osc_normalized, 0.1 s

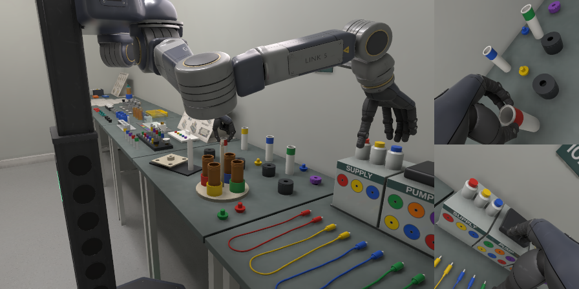R 451 -572 1063, 0 0 -100, 100 0 0, 96, tips 15 -12 123, 21 106 124, 4 106 125, -13 107 122, -28 104 102. L 478 128 892, 0 0 -100, -92 39 0, 26, tips 15 -27 124, 23 -67 125, 6 -68 125, -10 -41 57, -21 -41 52. Base. Camera -179 -942 1245, 48 83 -29, 86 -51 -1

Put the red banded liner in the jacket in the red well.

[0.000, 0.000, 0.000, 0.000, 0.000, 0.000, -1.00, 0.000, 0.000, 0.000, 0.000, 0.000, 0.000, 0.000, 0.000, 0.000, 0.000, 0.000, 0.000, 0.000, 0.000, 0.000, -0.007, -0.001, 0.038, 0.000, 0.000, 0.000, 0.78, 0.000, 0.000, 0.000, 0.000, 0.000, 0.000, 0.000, 0.000, 0.000, 0.000, 0.000, 0.000, 0.000, 0.000, 0.000, 0.000, 0.000, 0.000]
